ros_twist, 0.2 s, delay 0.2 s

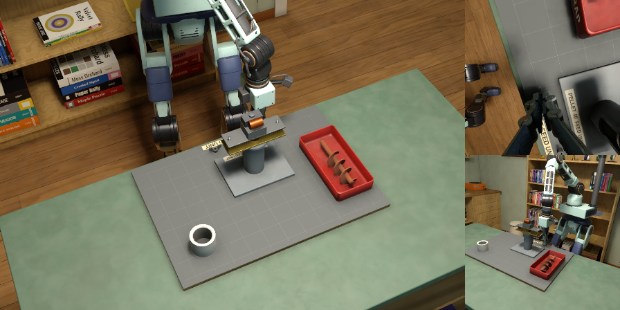R 537 130 43, 0 1 -100, 97 23 0, 3. Base. Camera 1741 -119 1388, -64 9 -77, 18 98 -3

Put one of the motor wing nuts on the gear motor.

twist: {linear: {x: 0.010, y: 0.004, z: 0.186}, angular: {x: 0.00, y: 0.00, z: 0.22}}
gripper: {position: 0.000}
cmd_vel: {linear: {x: 0.000, y: 0.000}, angular: {z: 0.00}}
